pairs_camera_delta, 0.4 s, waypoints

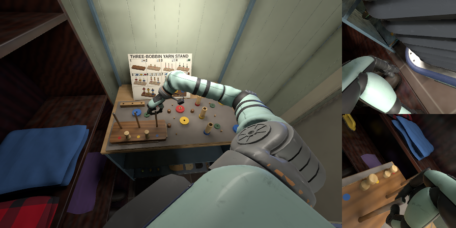R -81 0 593, -9 63 77, -94 22 -28, 1, tips 15 27 90, 16 45 92, 5 37 53. L -245 768 612, 1 82 57, 14 56 -82, 81, tips 13 10 103, 18 -89 104, 3 -90 105. Base. Head -36 48. Camera 1434, 4 -63 -77

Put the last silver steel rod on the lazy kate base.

R: position x=+0 y=+2 z=+2 rotation rx=-0.2 ry=+0.6 rz=-0.5 grip=-1 thumb thumb_x=+1 thumb_y=+7 thumb_z=-3 index index_x=+1 index_y=-6 index_z=-4 middle middle_x=+0 middle_y=+0 middle_z=+0 | L: position x=+0 y=+0 z=+0 rotation rx=+0.1 ry=+0.4 rz=-0.4 thumb thumb_x=+0 thumb_y=+0 thumb_z=+0 | base forward=+0 left=+0 turn_left=+0.0
